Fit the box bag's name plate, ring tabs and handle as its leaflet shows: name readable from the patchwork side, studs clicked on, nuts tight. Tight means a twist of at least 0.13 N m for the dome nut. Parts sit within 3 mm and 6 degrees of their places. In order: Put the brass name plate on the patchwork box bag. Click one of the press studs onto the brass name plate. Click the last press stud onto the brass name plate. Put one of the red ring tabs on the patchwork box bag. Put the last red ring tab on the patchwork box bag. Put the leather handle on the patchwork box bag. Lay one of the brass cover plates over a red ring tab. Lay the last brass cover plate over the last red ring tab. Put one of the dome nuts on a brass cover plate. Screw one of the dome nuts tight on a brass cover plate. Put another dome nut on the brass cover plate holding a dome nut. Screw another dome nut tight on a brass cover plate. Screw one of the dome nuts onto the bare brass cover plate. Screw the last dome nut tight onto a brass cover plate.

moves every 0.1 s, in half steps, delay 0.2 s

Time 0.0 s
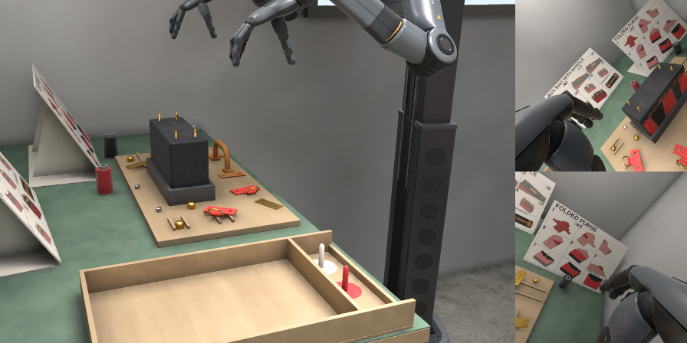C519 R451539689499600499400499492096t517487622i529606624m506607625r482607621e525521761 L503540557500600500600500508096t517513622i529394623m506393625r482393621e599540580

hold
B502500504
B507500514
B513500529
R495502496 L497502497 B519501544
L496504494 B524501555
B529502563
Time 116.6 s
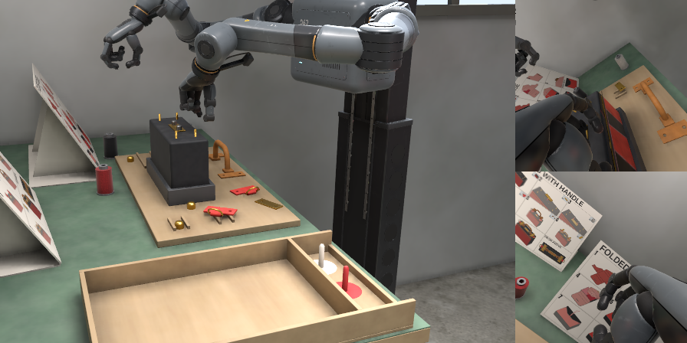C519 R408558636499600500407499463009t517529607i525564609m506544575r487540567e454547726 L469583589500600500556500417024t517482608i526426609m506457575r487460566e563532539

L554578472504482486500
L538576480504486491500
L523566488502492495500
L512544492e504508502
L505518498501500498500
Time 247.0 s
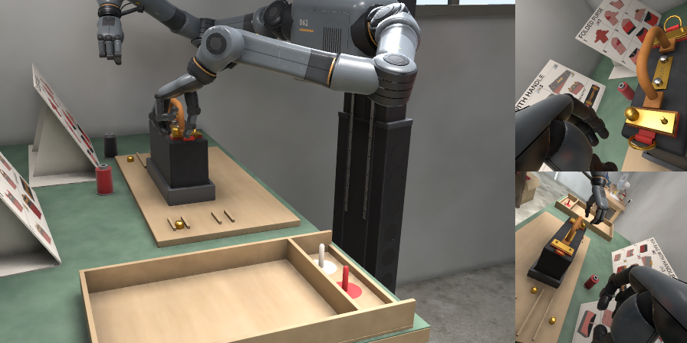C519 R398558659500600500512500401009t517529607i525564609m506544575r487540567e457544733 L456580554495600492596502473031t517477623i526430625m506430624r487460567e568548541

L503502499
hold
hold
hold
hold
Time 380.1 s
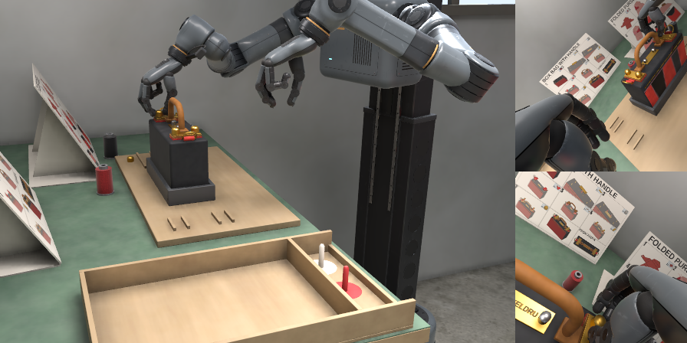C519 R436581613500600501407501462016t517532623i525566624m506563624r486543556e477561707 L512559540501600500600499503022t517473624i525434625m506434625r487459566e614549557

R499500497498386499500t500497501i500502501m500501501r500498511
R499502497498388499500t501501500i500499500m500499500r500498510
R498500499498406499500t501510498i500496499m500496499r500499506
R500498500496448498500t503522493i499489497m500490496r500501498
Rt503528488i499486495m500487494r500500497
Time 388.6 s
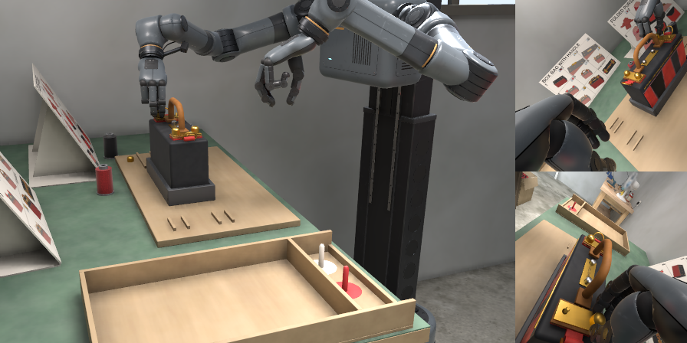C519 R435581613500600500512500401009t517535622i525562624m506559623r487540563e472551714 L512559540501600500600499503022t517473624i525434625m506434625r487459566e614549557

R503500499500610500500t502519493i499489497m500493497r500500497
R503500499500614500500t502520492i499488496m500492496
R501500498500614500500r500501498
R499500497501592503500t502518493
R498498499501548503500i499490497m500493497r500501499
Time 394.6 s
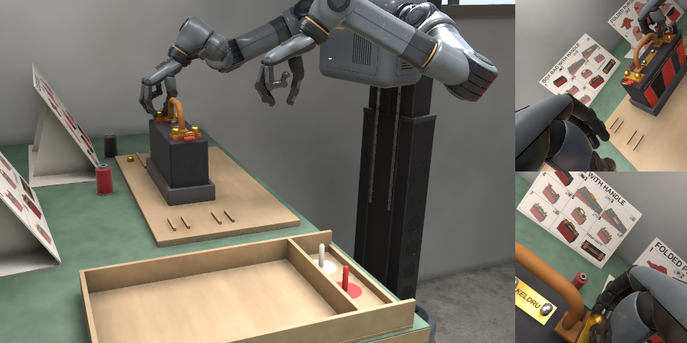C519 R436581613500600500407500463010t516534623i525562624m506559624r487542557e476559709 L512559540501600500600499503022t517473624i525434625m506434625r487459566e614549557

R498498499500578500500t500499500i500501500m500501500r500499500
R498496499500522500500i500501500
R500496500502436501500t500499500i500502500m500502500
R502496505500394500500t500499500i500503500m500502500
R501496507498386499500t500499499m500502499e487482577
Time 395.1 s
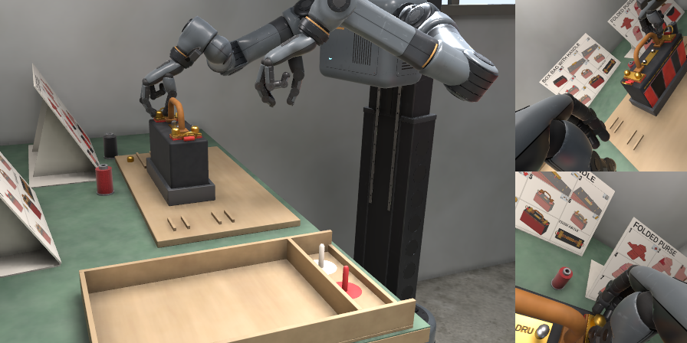C519 R436581612500600500401500490014t516532623i525563624m506561624r487541557e477559702 L512559540501600500600499503022t517473624i525434625m506434625r487459566e614549557

R501500503499384497500i500501500m500502500
R501502498500384500500t500501500i500497500m500499500
R499502497498386499500m500499500
R498500499496392498500t500498501i500499500m500500501r500499507
R500498500496426498500t500502501i500501501m500496501r500499510
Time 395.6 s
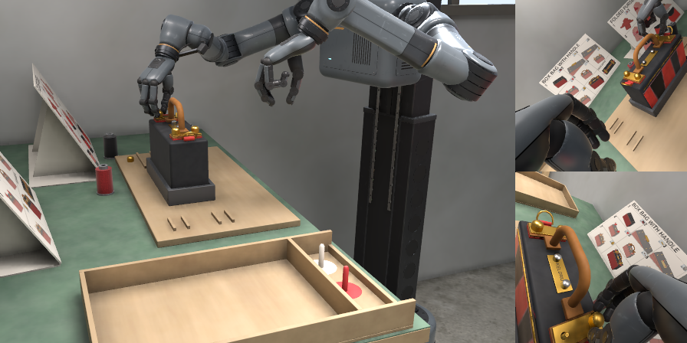C519 R436581613499600502459501409018t516530622i525565624m506564624r487541557e474554718 L512558541501600500600499503022t517473624i525434625m506434625r487459566e614549557

R500498500496470498500i500501500
R500498500498494499500t500504500i500501500
Rt501509498i499493499m500496498r500501500
R503500499t502518493i499489497m500492495r500500497
R503500499500502500500t502513496i499492498m500494497
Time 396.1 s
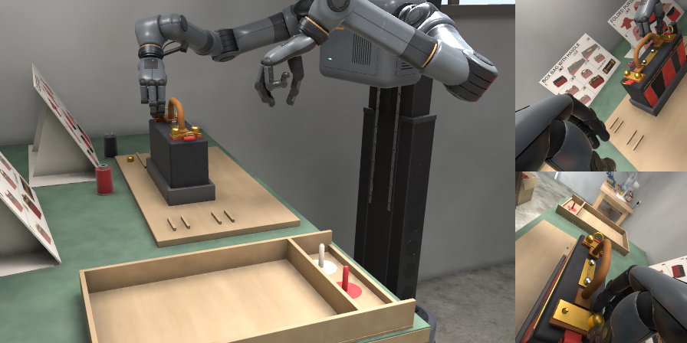C519 R435581613500600500512500401014t516532624i525565625m506560625r487540567e472551713 L512559540501600500600499503022t517473624i525434625m506434625r487459566e614549557

R502500501502536501500t502510497r500500497
R502500501502580501500t502512496r500500497
R504500502500604500500t502514495i499493498m500494497r500500497
R504500500500608500500t502515495i499492498r500500497
R503500497500610500500t502516494i499491497m500493496r500500497
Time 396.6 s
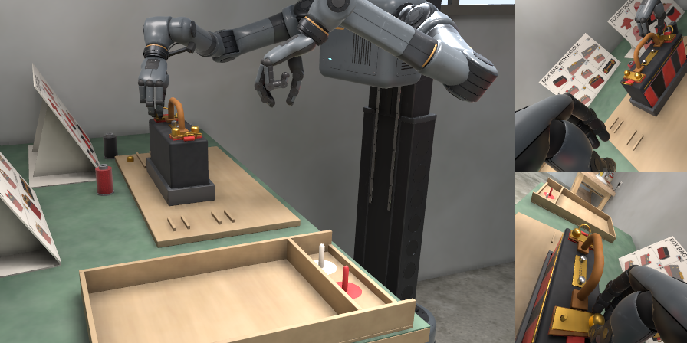C519 R435581613499600501482501402011t517533623i525563624m506559624r487540563e473552717 L512559540501600500600499503022t517473624i525434625m506434625r487459566e614549557

R502500496499612502500t502515495m500493497
R501500498501614503500t501507498i500496499m500497499r500500499
R499498497502614501500t501500500i500501500m500501500r500500502
R499498497502556501500t501499500i500502500m500501500
R500496500502462501500t501499500i500503500m500502500
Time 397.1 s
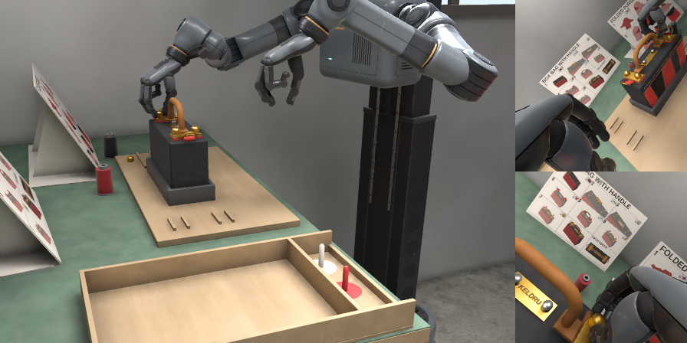C519 R436581613500600500406500467011t516534623i525563624m506559624r487540559e475558708 L512558540501600500600499503022t517473624i525434625m506434625r487459566e614549557

R501496503502402501500t501499500i500503501m500502500
R501498507500386500500t500498499i500503500m500502499
R500498504500386500500i500501500e489476563
R498498499500388500500t500499500i500499500m500501500
R496500498499390497500t500501500i500498500m500499500
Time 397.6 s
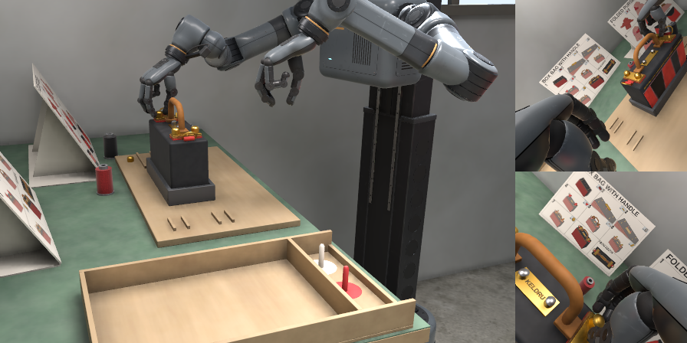C519 R436581613500600501420500439017t517531623i525566625m506563624r487540561e475557713 L512558541501600500600499503022t517473624i525434625m506434625r487459566e614549557

R496502500499392497500i500498500m500500501
R497500501496412498500t500502501i500495500m500496501r500500506
R500498500496454498500t500502501i500495500
Rt500503501i500495500
Rt501503499i500497499m500498499r500500501
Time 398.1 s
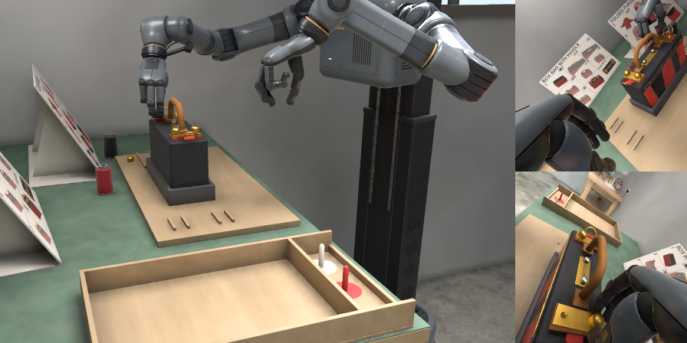C519 R435581613499600500506500400016t517531623i525564625m506563625r487540562e472550715 L512559540501600500600499503022t517473624i525434625m506434625r487459566e614549557

R499500502500500500500t502512496i500494498m500495497r500500498
R499500502t502518494i499491497m500492496r500500497
R500500500500520500500t501513496i499493498m500494498r500500497
R502500501502564501500t501511497i499492498r500500497e512532523
R502500501502598501500r500500497
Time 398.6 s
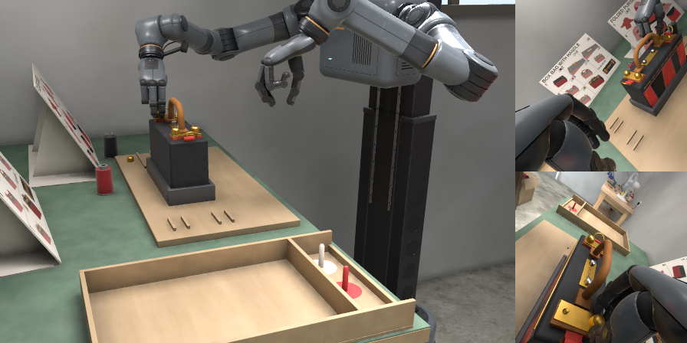C519 R436581613499600500512500401011t517533623i525562625m506559624r487540565e472550714 L512559540501600500600499503022t517473624i525434625m506434625r487459566e614549557

R502500501500610500500r500500497e515536505
R503500499500614500500
R503500499500616500500t502512496r500500497
R503500499501596503500t502511497i499493498
R503500499501552503500t502510497m500496498r500501497
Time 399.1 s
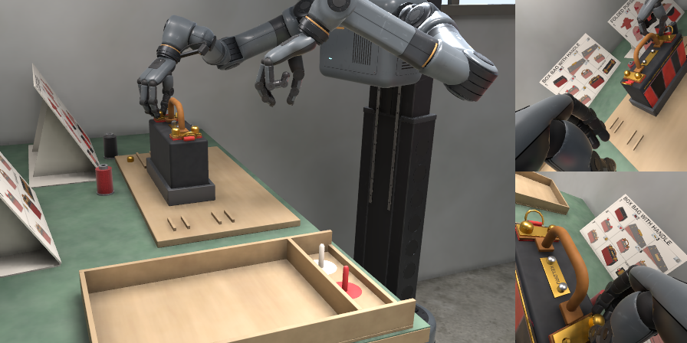C519 R436581613500600501433501426011t516533623i525562625m506559625r487540561e475558715 L512558540501600500600499503022t517473624i525434625m506434625r487459566e614549557

Rt502509497
Ri500494498
Rt501505499i500496499m500498499r500501499
R500500500503518499500t501503499i500497499
R500500500501564498500t500501500i500499500m500499500r500500501
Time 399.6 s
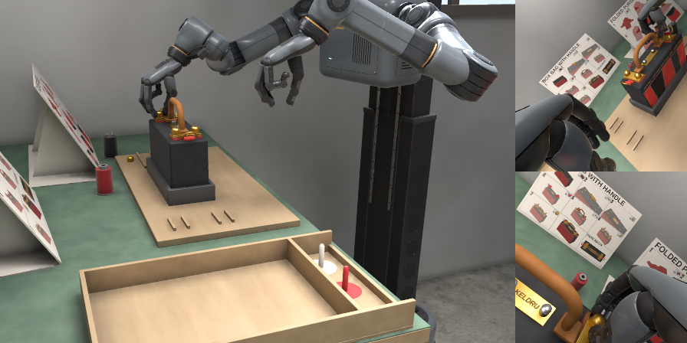C519 R436581613500600500407500463011t516533623i525562625m506559624r487541557e477560708 L512559540501600500600499503022t517473624i525434625m506434625r487459566e614549557

R500498500500564500500t500499500i500501500m500501500r500499501
R503498499502486501500i500502500m500502500e494494513
R502498501502416501500t500499500i500502500m500503500
R500498504500390500500t500498500i500503500
R499498506498384499500t500496500i500504500m500503500
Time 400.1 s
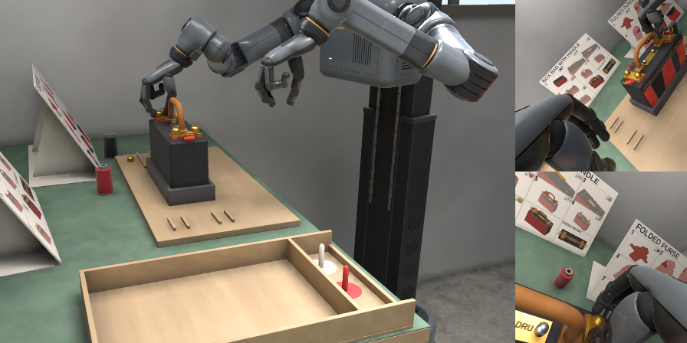C519 R436581612500600501403501474015t516531623i525563625m506562625r487541558e476560707 L512559540501600500600499503022t517473624i525434625m506434625r487459566e614549557

R499498502498384499500t500498500m500504500r500500501
R498498499498386499500t500501500i500500499m500502500r500500502
R496500498498388499500i500498500r500499504
R498500499496402498500t501504500i499494500m500495500r500499508
R500498500496444498500t501505500m500494500
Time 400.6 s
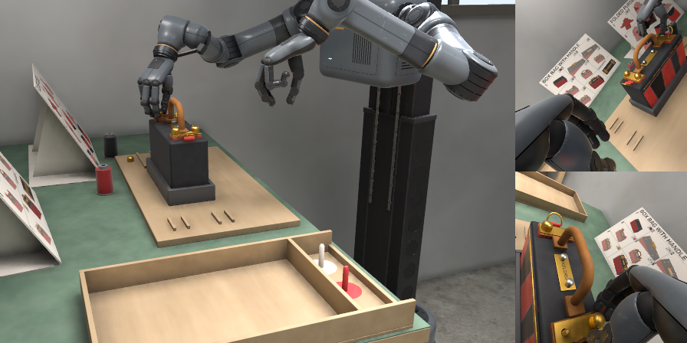C519 R436581613499600502477502403021t516529623i525566625m506565625r487541559e473554716 L512559540501600500600499503022t517473624i525434625m506434625r487459566e614549557

Rt501501500i500498500m500499500
Rt501510497i500495498m500495497r500501500
Rt502518494i499491497m500492496r500500497
Rt502520493i499490496m500490495
R500498500500514500500t502521492i499488496m500490496r500500497
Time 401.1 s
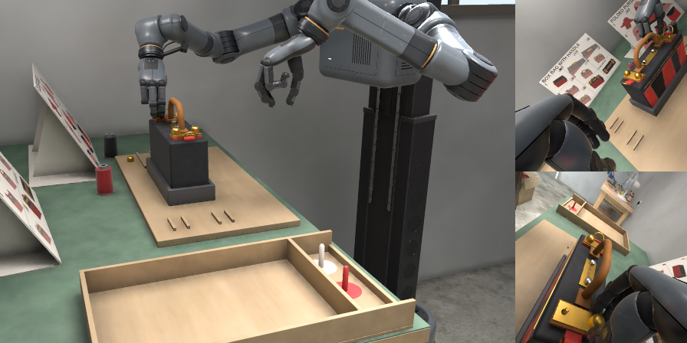C519 R436581613499600500512500401015t517532624i525563625m506563625r487540566e473552713 L512559540501600500600499503022t517473624i525434625m506434625r487459566e614549557

R502498501500554500500t503522492m500491496r500500497
R504498500500592500500t503518494i499489496m500497499
R504498500500606500500t503515495i499490496m500498499r500500497
R505498498500608500500t504516494i499489496m500497499
R502500496502612501500t505514495i499490497m500496498r500501497
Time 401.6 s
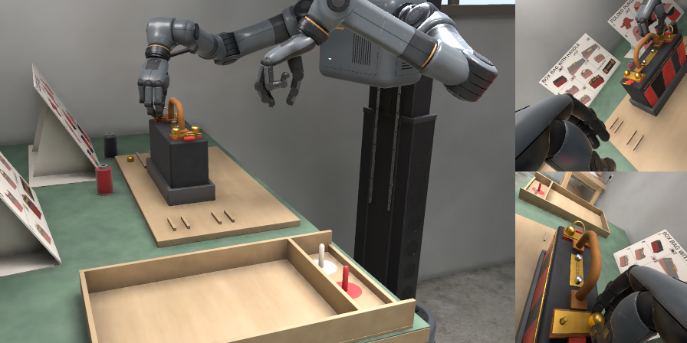C519 R436582613500600501464501407010t515535623i525563625m506558623r487540561e474556718 L512559540501600500600499503022t517473624i525434625m506434625r487459566e614549557

R500500496501614503500
R500498496501614503500t503509497i499493498m500498499r500500501
R500498496501600503500t502500500i500499500m500504501r500499505
R499496497502520501500t502494501i500503500m500507501r500500507
R500496500502432501500t503494501m500507501r500500506e488492556
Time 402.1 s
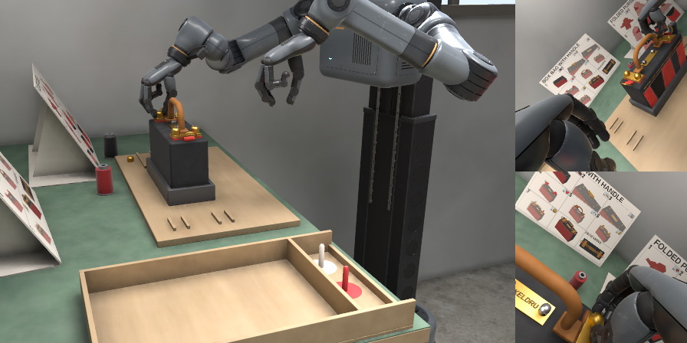C519 R436581613501600500403501475010t515534623i525563625m506558623r487541558e476560705 L512558541501600500600499503022t517473624i525434625m506434625r487459566e614549557

R500498504500392500500t502494501i500503500m500505501r500500504
R499498508498386499500t500497500m500502500
R498498504498384499500
R498500499500384500500t499502500i500498500m500498500
R496500498500388500500t500506499
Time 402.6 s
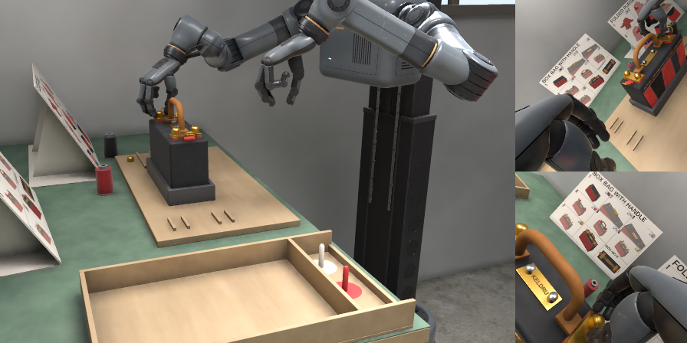C519 R436581613500600501426501433023t517527624i525566625m506567625r487540566e475558714 L512558541501600500600499503022t517473624i525434625m506434625r487459566e614549557

R496500500498396499500t501511498i500495499m500496499r500500498
R498500499496432498500t500503500i500496500m500496500r500500501
R500498500496474498500t500499501i500499500m500495500r500500501
Rt500496501i500501500
Rt501509497i500495498m500497498r500500499
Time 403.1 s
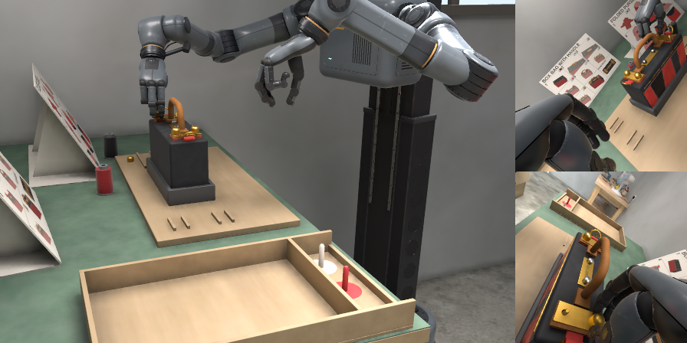C519 R435581613499600500510500400014t517533623i525563625m506563624r487540566e472551714 L512559540501600500600499503022t517473624i525434625m506434625r487459566e614549557

Rt502519493i499490497m500493496r500500497
hold
Rt502518494i499490497m500493497r500500497
R500498500500504500500t502518494r500500497
R500500500502540501500i499489497m500493497r500500497
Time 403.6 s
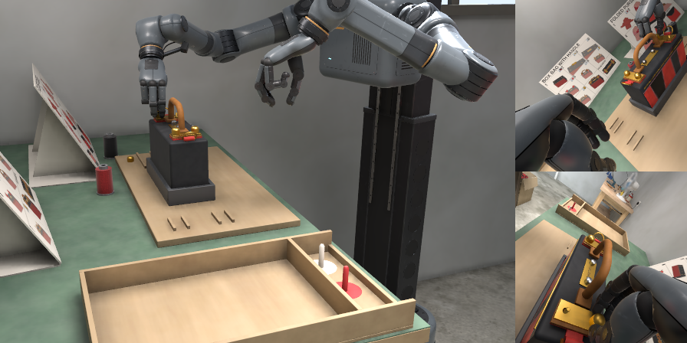C519 R436581613500600499512500401010t517534622i525562624m506560623r487540564e472551713 L512559540501600500600499503022t517473624i525434625m506434625r487459566e614549557

R502500501502584501500r500500497
R502500501500604500500
R503500499500608500500t502520493i499488496m500492497r500500497
R501500498500610500500t502517494i499489496m500493497
R498500499500612500500t503516495i499489496m500493497r500501498
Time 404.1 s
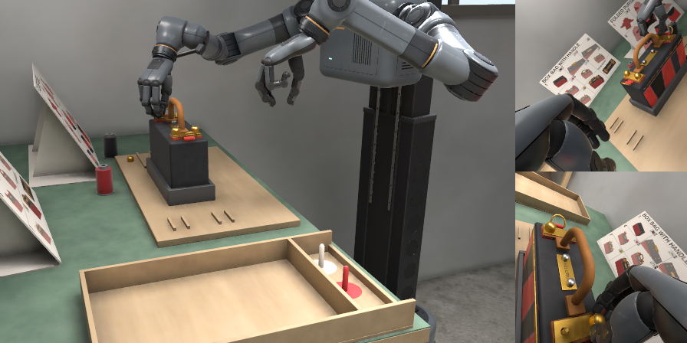C519 R436581613500600501451500413010t517535623i525563625m506560624r487540560e474554718 L512558540501600500600499503022t517473624i525434625m506434625r487459566e614549557

R497500501501582503500t505515495i499490497m500493497r500501498
R495500506501536503500m500489496
R496500505500508500500t504517494i500494498m500489495r500501499 L496498505
R498500504t503515495m500490496r500502499
R499500502500500500500t502516494
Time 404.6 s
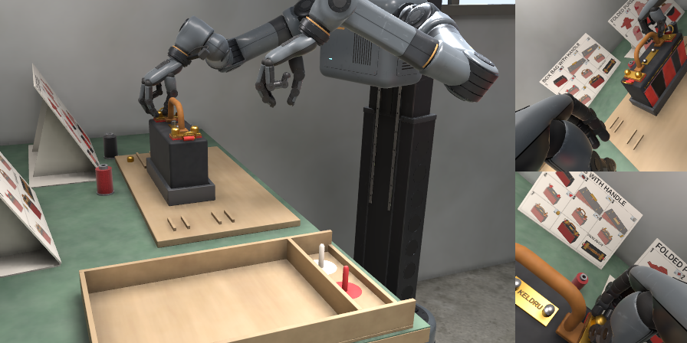C519 R436581612500600500407500463010t517534623i525559624m506562624r487541557e475558709 L512559540501600500600499503022t517473624i525434625m506434625r487459566e614549557

L502500501
hold
hold
hold
R497500501501546498500t500508498i500496499m500495498
R497500501501588498500t499500500i500499500m500499500
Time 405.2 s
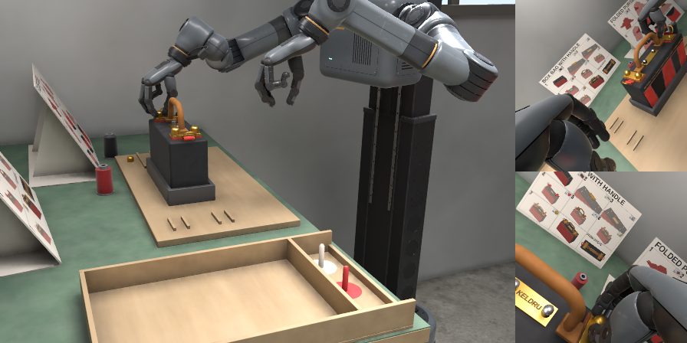C519 R436581612500600500407500463010t518534623i525560624m506561624r486543556e476558709 L512559540501600500600499503022t517473624i525434625m506434625r487459566e614549557

R499494502502564501500t500499500i500501500m500501500
R501490503502514501500t500499500i500502500m500502500
R500492504500456500500t501499500i500502500m500502500
R500498504500408500500t500498500i500503500m500503500e483492580
R500502504500388500500
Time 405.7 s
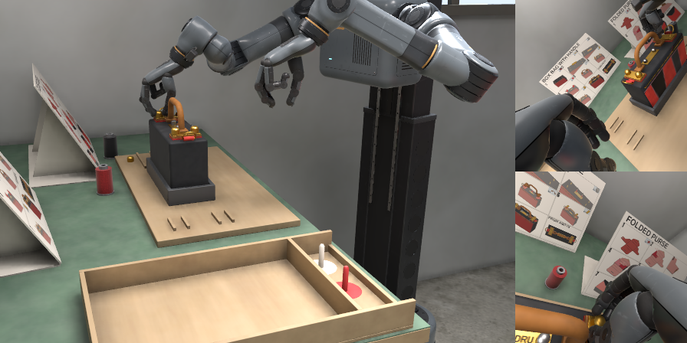C519 R436581612500600501400500503014t518532623i525562624m506563625r486543556e477559698 L512559540501600500600499503022t517473624i525434625m506434625r487459566e614549557

R502500501498384499500t500498500 L500500500
R502500496498386499500 L502502496
R501500498498388499500
R500498500497390497500t500499500r500499503
R498496499496392498500t499499500i500501500r500498506
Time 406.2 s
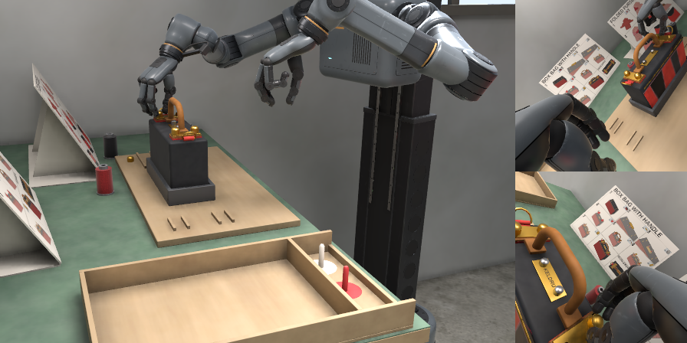C519 R436581613499600502441501419019t518530623i525565624m506566625r486543556e474555717 L512559541501600500600499503022t517473624i525434625m506434625r487459566e614549557

R499496497496426500500t499498500r500498507
R501498498496470498500r500498506 L498500499
Ri500501500r500499505
hold
R499498502t500501500i500499500m500499499r500500502
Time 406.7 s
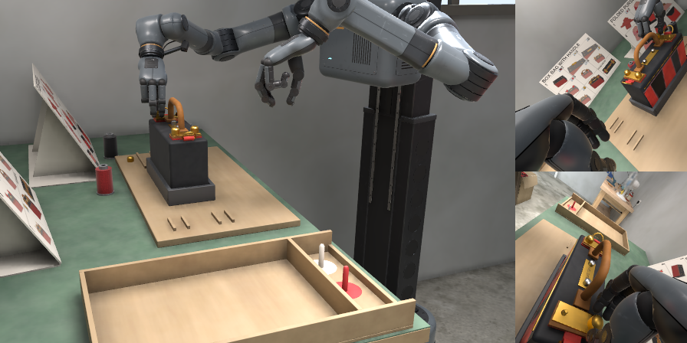C519 R435581613499600500512500401021t517528623i525566624m506566625r487541563e472550713 L512559540501600500600499503022t517473624i525434625m506434625r487459566e614549557

R499502502t500502500m500498499 L499500502
R497506501t500500501i500499500m500499500
R499506502t500504500i500496500m500496500
Ri500496500
Rt500505500i500496500m500495500
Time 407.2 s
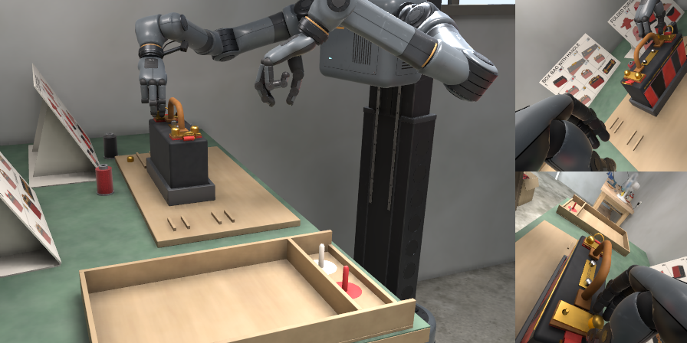C519 R435581613500600500512500401020t517529623i525565624m506565624r487540566e472550714 L512559540501600500600499503022t517473624i525434625m506434625r487459566e614549557

Rt500504500i500501500m500496500
Rt500499500i500501500m500496500
Rt501509497i500494498m500497498r500500499
Rt502519493i499488496m500492496r500500497
Ri499489497
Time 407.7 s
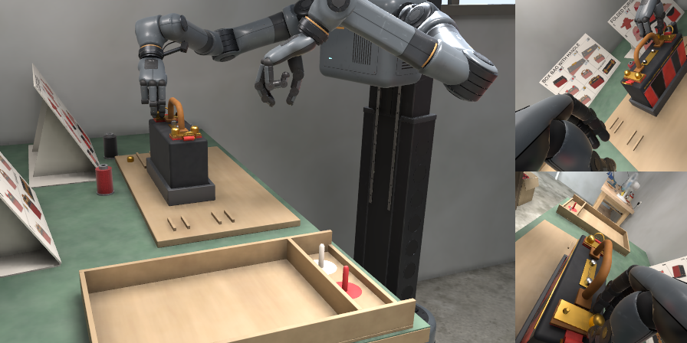C519 R435581613500600500512500401014t517532624i525564625m506560625r487540566e472551714 L512559540501600500600499503022t517473624i525434625m506434625r487459566e614549557

Rt502520492i499489496m500492496r500500497
R500498500500502500500r500500497
R500498500500516500500m500492496
R500498500500534500500t502519493i499489497r500500497
R500498500500544500500
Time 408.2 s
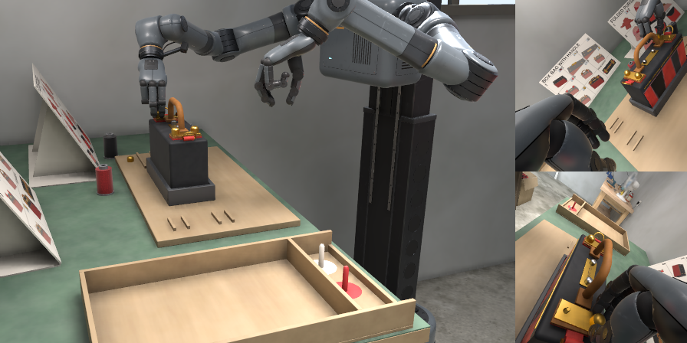C519 R435582613500600500510500401009t517534623i525562624m506559624r487540562e472551714 L512559540501600500600499503022t517473624i525434625m506434625r487459566e614549557

R500498500500546500500r500500497
R500498500500546500500
R500498500500546500500
R500498500500546500500t505521492i499488496m500491496r500501499
R500498500500546500500t507525490i499487495m500490495
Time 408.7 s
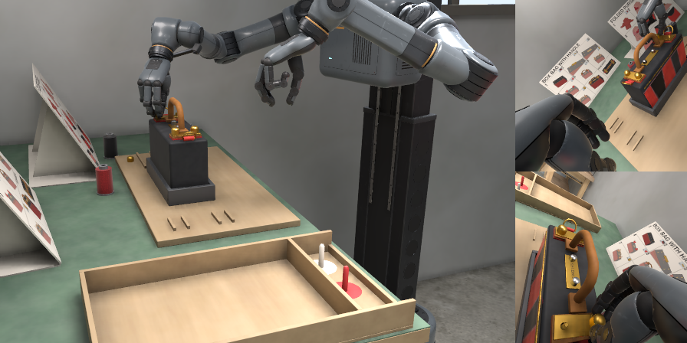C519 R436582613500600500469500405010t515534623i525561625m506559624r487540558e473553719 L512559540501600500600499503022t517473624i525434625m506434625r487459566e614549557

R499498502500546500500t509528488i499485494m500488494r500501499
R501498503500546500500t509529488i499484494r500501499
R501498503502546501500r500501499
R498498504502548501500t512529488r500501499
R498498505502538501500t513530488i499483494m500484493
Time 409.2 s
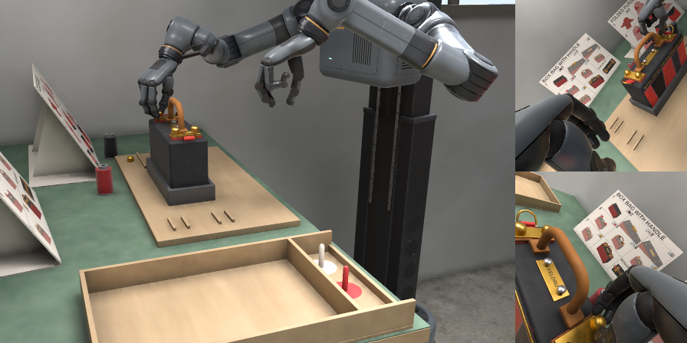C519 R436582613500600499433499426010t506534622i525561625m506560624r487542557e474556718 L512559540501600500600499503022t517473624i525434625m506434625r487459566e614549557

R498498505502526501500
R495498506503520499500
R496498509503518499500
R496498509502518501500e497494492
R496498509502520501500
